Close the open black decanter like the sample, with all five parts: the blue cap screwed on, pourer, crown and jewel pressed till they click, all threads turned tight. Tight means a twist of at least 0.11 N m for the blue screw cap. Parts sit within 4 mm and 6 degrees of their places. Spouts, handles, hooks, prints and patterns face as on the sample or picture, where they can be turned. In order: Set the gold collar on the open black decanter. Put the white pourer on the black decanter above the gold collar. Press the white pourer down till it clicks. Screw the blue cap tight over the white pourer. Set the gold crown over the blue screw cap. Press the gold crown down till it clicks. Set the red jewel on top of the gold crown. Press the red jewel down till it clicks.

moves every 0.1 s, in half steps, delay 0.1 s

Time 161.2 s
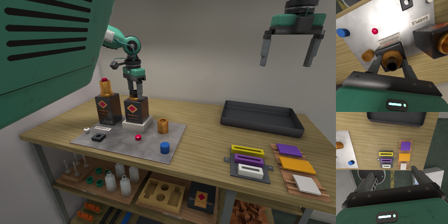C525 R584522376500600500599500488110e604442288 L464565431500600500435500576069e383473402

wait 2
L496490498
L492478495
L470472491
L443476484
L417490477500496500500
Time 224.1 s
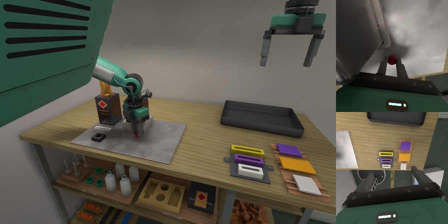C525 R584522376500600500599500488110e604441288 L468593404500600500575500433025e385495397

L498398504
L495392508
L496388512e485430514
L496388519
L494392528
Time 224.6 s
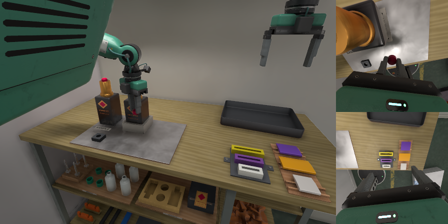C525 R584522376500600500599500488110e604441288 L467565407500600501575500433025e380477401

L492396536
L488406552
L488422567
L487448572
L487474570
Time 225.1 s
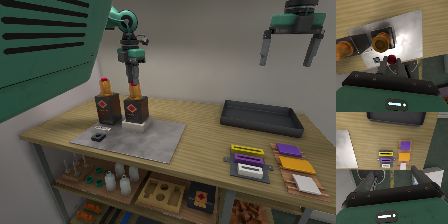C525 R584522376500600500599500488110e604441288 L465543422500600500575500433025e377466402

L489492554
L492500536
L495502518
hold
hold
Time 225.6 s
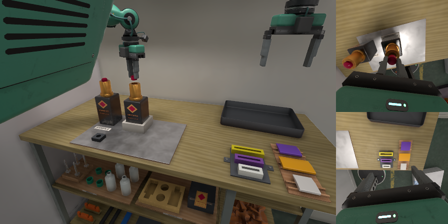C525 R584522376500600500599500488110e604441288 L464542431500600500575500433025e377466402

hold
L498508497
L498516497
L498516497
L498510497
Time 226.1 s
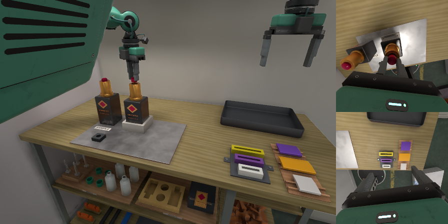C525 R584522376500600500599500488110e604441288 L464545431500600500575500433025e378468402

L498508497
L498506497
L497506499
L497506499
hold
